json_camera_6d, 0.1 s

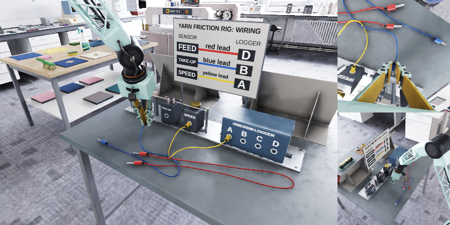R -99 33 961, 10 69 72, -95 -14 26, 13. Camera 582, -2 -87 -48
{"arm": {"position": [-0.099, 0.033, 0.961], "rotation": [-0.280, 0.709, -0.648, -0.955, -0.137, 0.263], "gripper": 0.013}}

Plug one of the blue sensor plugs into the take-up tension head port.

{"arm": {"position": [-0.085, 0.034, 0.968], "rotation": [-0.399, 0.694, -0.599, -0.904, -0.188, 0.384], "gripper": 0.000}}
